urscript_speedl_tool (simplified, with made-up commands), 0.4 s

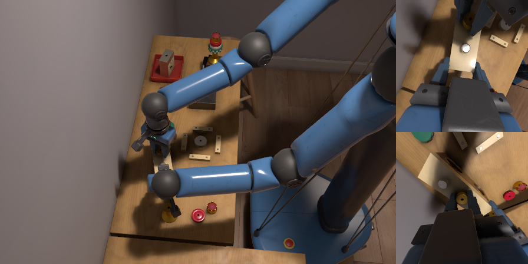R -114 1084 688, 0 100 0, 89 0 -46, 27. L -99 1107 599, -9 85 52, 99 0 17, 55. Base. Camera 1204, 0 82 57, 100 0 0

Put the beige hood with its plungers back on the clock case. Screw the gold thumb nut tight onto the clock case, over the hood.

right: speedl(in_tool([0.000, 0.000, 0.000, 0.00, 0.00, 0.01]), a=5)
right: rq_move(152)
left: speedl(in_tool([0.000, 0.000, 0.000, 0.00, 0.00, 0.00]), a=5)
left: rq_move(131)
set_base([0.000, 0.000, 0.000])
